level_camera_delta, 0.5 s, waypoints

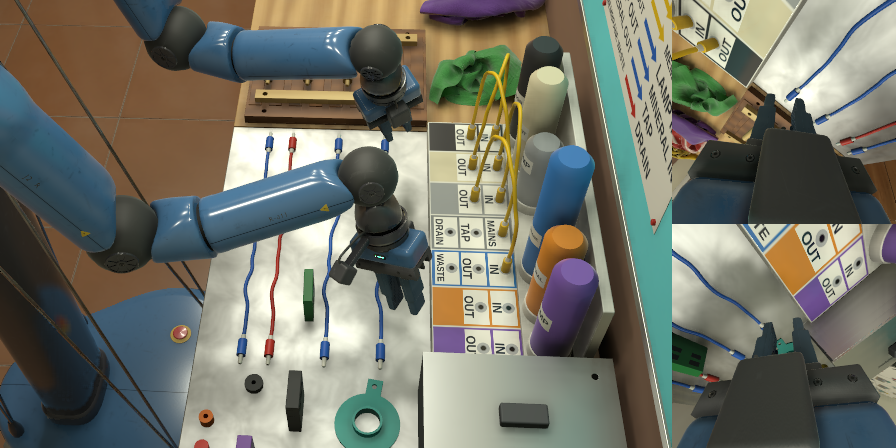R 81 1014 643, 24 94 -22, 83 -32 -45, 24. L 82 1015 982, 17 95 26, -88 27 -39, 24. Base. Camera 1111, -1 79 61, 100 2 0

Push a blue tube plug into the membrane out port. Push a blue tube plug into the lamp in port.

R468520476458473539500 L484520526538530529500 B500500500
